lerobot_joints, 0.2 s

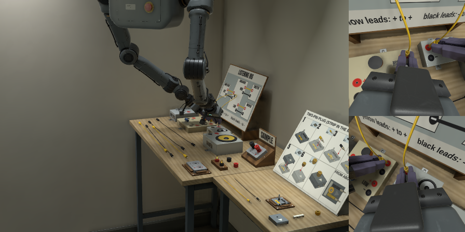R joints -27 6 -14 87 15 -15 10, 348 -225 897, 71 -5 -70, -7 -100 0, 10. L joints 21 0 -67 47 -13 -7 17, 402 -149 890, 30 -66 -69, -90 -43 1, 10. Torso joints 727. Base. Camera -1812 -1038 1580, 86 43 -27, 45 -89 0
{"right_j1.pos": -26.9, "right_j2.pos": 6.4, "right_j3.pos": -14.4, "right_j4.pos": 86.6, "right_j5.pos": 15.2, "right_j6.pos": -14.6, "right_j7.pos": 9.7, "right_grip.pos": 11, "left_j1.pos": 20.5, "left_j2.pos": -0.2, "left_j3.pos": -66.6, "left_j4.pos": 46.9, "left_j5.pos": -12.8, "left_j6.pos": -7.4, "left_j7.pos": 16.5, "left_grip.pos": 11, "t1.pos": 726.6, "forward.pos": 0.0, "left.pos": 0.0, "turn_left.pos": 0.0}

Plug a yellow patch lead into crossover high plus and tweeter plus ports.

{"right_j1.pos": -26.5, "right_j2.pos": 6.2, "right_j3.pos": -14.4, "right_j4.pos": 85.6, "right_j5.pos": 15.2, "right_j6.pos": -14.0, "right_j7.pos": 9.8, "right_grip.pos": 0, "left_j1.pos": 20.7, "left_j2.pos": -0.8, "left_j3.pos": -66.7, "left_j4.pos": 45.5, "left_j5.pos": -12.7, "left_j6.pos": -6.6, "left_j7.pos": 16.3, "left_grip.pos": 0, "t1.pos": 726.6, "forward.pos": -0.2, "left.pos": 0.1, "turn_left.pos": 0.0}
